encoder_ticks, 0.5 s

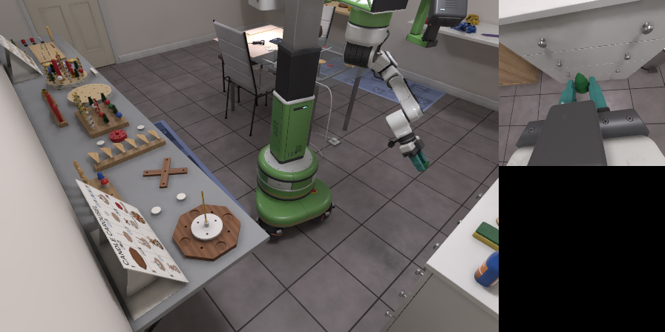R joints -120 69 127 133 -8 -52 -62, 621 220 891, 69 26 -67, 35 -94 0, 28. Torso joints 515. Base. Camera 1189 -849 1718, -69 31 -66, 41 91 1
682,2828,3490,3566,1962,1462,1340,28,515,0,0,2048

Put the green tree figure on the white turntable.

682,2828,3489,3566,1962,1460,1341,0,515,-14,-64,1893
